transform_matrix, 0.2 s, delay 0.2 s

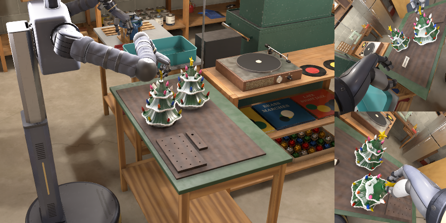R 511 -97 1074, -5 -2 -100, 99 -9 -5, 2, tips 15 38 124, 24 54 126, 7 56 125, -10 42 56, -22 41 51. L 441 320 1152, 0 0 -100, -82 58 -1, 34, tips 15 -22 124, 24 -71 125, 6 -71 125, -10 -40 66, -21 -39 59. Base. Camera -143 -1928 2037, 30 80 -52, 94 -35 -1
right matrix: 0.087 0.995 -0.051 0.511 0.996 -0.088 -0.024 -0.097 -0.028 -0.049 -0.998 1.074; gripper: 0.002; thumb: 0.015 0.038 0.124; index: 0.024 0.054 0.126; middle: 0.007 0.056 0.125; ring: -0.010 0.042 0.056; little: -0.022 0.041 0.051
left matrix: -0.577 -0.817 0.005 0.441 -0.817 0.577 -0.003 0.320 -0.001 -0.005 -1.000 1.152; gripper: 0.034; thumb: 0.015 -0.022 0.124; index: 0.024 -0.071 0.125; middle: 0.006 -0.071 0.125; ring: -0.010 -0.040 0.066; little: -0.021 -0.039 0.059
base: 0.000 0.000 0.000

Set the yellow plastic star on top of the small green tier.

right matrix: 0.085 0.995 -0.051 0.510 0.996 -0.086 -0.023 -0.098 -0.028 -0.049 -0.998 1.067; gripper: 0.000; thumb: 0.017 0.050 0.120; index: 0.023 0.048 0.123; middle: 0.006 0.052 0.123; ring: -0.010 0.042 0.057; little: -0.021 0.041 0.052
left matrix: -0.577 -0.817 0.005 0.441 -0.817 0.577 -0.002 0.319 -0.001 -0.005 -1.000 1.152; ring: -0.010 -0.041 0.065
